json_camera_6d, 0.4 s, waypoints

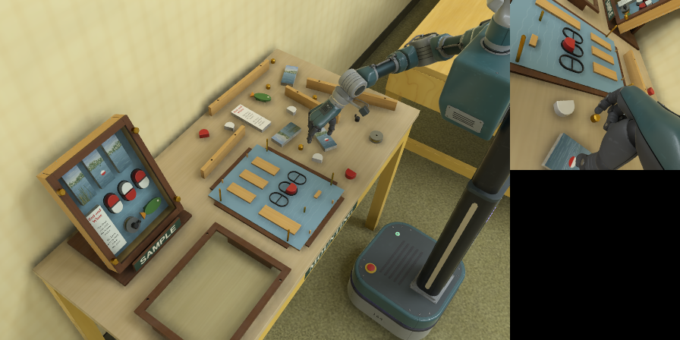R 225 -117 1731, -4 60 80, -88 36 -31, 45, tips 15 5 124, 15 88 126, 6 43 74, -10 40 66, -22 39 60. Base. Camera 1326, 0 -63 -77
{"arm": {"position": [0.225, -0.117, 1.731], "rotation": [0.472, 0.717, -0.513, -0.881, 0.358, -0.310], "gripper": 0.045, "thumb": [0.015, 0.005, 0.124], "index": [0.015, 0.088, 0.126], "middle": [0.006, 0.043, 0.074], "ring": [-0.010, 0.040, 0.066], "little": [-0.022, 0.039, 0.060]}, "base": [0.000, 0.000, 0.000]}

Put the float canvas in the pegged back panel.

{"arm": {"position": [0.246, -0.136, 1.775], "rotation": [0.416, 0.702, -0.578, -0.909, 0.318, -0.269], "gripper": 0.045, "thumb": [0.015, 0.005, 0.124], "index": [0.015, 0.088, 0.125], "middle": [0.006, 0.043, 0.074], "ring": [-0.010, 0.040, 0.066], "little": [-0.021, 0.039, 0.059]}, "base": [0.000, 0.000, 0.000]}
